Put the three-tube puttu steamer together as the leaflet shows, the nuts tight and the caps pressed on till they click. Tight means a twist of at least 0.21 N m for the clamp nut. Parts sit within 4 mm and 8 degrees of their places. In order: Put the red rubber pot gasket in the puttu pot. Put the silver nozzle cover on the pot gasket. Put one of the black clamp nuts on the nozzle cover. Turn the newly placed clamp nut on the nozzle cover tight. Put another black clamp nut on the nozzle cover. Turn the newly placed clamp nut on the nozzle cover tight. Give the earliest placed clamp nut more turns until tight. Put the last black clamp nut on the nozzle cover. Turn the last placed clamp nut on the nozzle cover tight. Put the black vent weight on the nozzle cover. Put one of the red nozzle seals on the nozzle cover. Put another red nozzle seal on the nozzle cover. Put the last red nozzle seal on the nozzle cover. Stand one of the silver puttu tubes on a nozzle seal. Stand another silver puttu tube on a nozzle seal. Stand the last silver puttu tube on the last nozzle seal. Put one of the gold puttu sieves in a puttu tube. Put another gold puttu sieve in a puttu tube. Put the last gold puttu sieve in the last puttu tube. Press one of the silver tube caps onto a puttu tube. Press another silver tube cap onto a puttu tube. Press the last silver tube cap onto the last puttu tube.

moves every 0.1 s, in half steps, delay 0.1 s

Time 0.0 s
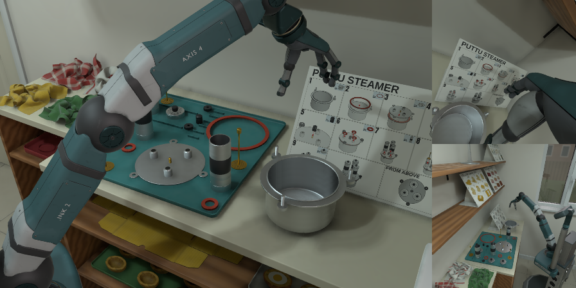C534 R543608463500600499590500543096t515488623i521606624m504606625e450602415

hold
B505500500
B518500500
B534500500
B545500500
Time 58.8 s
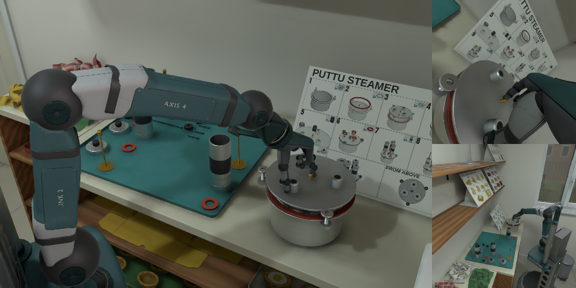C534 R543659448516597482579499562046t514505624i515588626m506545562e433585407

R493500495
R495500494
R498500491
R501500492500502500500t502519498
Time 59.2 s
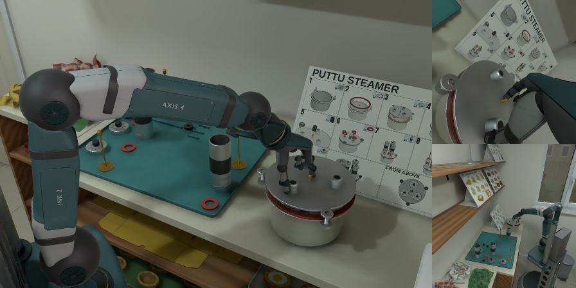C534 R542659448517597481579498562045t514507625i515590626m506545562e432585407

R503500492
R505500496
R506500498
R504500502
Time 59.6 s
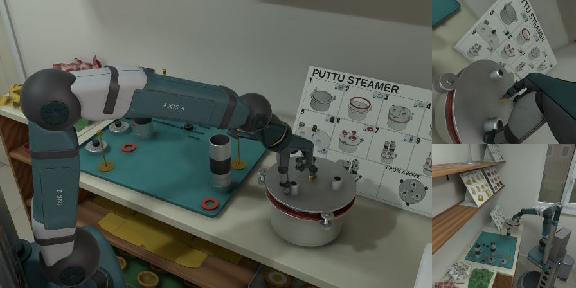C534 R542660447517597481579498561045t515507624i516590626m506545562e433585407

hold
R498500501500500500500
R496498498t502522499i501477498
R496498498
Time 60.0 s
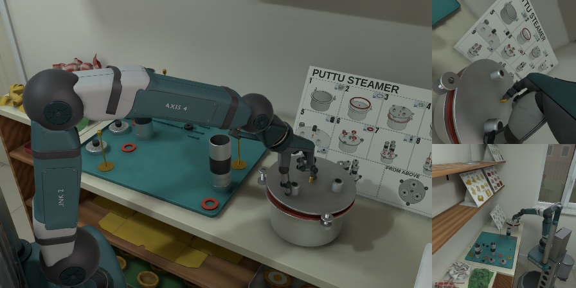C534 R543660448516597481579499562046t514506624i516588626m506545562e434585407

hold
hold
hold
R499500498
R499504498
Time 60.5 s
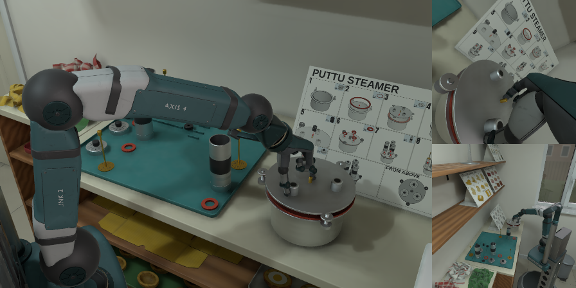C534 R543661447516597481579499562046t514506624i516588626m506545562e434585407

R499508498
R499510498
R499510498
R499510498
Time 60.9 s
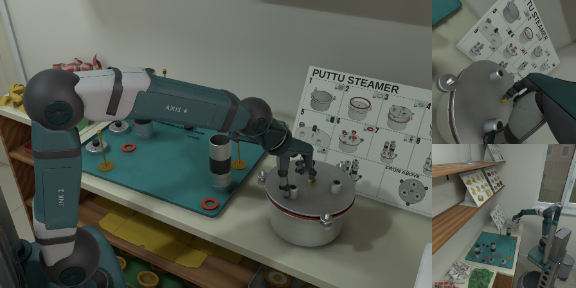C534 R543662448516597481579499562046t514506624i516588626m506545562e434585407

R499506498
R499502498
Rt503522498
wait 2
R499500498t502513500i500486500
Rt500502500i500498500
Rt500498500i500502500
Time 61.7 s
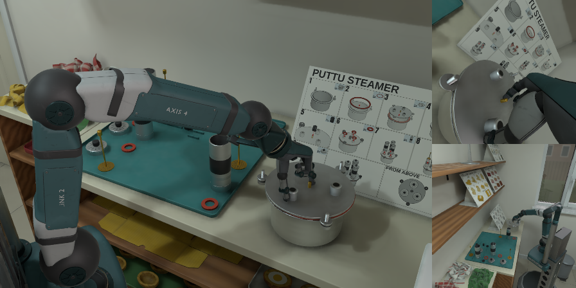C534 R542664447516597481579499562047t514505624i515590625m506545562e434586408

Rt500496500i500503500
Rt500493500i500505500m500500502
Rt501494500i500505500m500499506
Ri500502500m500498507
Rm500499507
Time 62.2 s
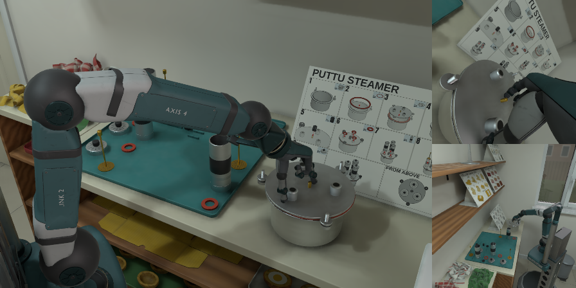C534 R542664447516597481579498561056t515499624i515596626m506544567e434586408

R500494500m500500506
R500480500
R500468500
R500464500
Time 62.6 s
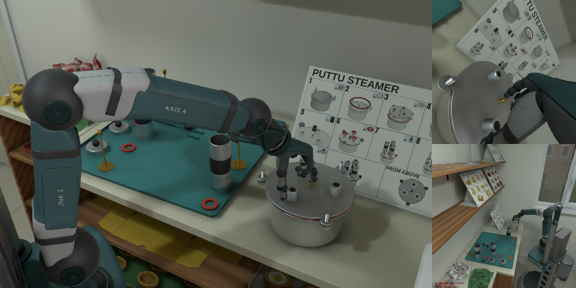C534 R542662447516597481579498561056t515498624i515595626m506543573e434585407

R500472500
R500484500
hold
hold
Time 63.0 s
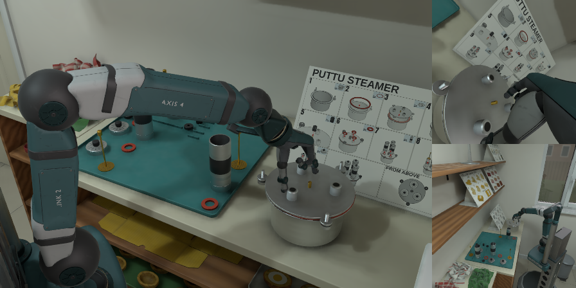C534 R542657447516597481579498561056t515498624i515595626m506543574e432585407

R489494523498492501500t500503500i500497500
R474488549498486504500t500512500i500489500
R463482576495478507500i500489500
R454480591492474509500t500511500i500489500
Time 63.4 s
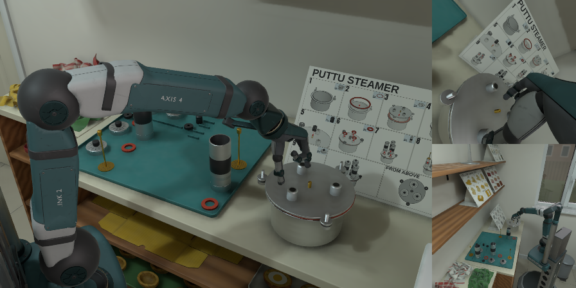C534 R539655454516597481575501566045t515505625i515588626m506543574e432585407

R451480602492470509500t500510500i500489500
R448482604492470509500t500505500i500494500
R446486606492470509500t500504499i500496499
R445490607494472508500t500502500i500497500
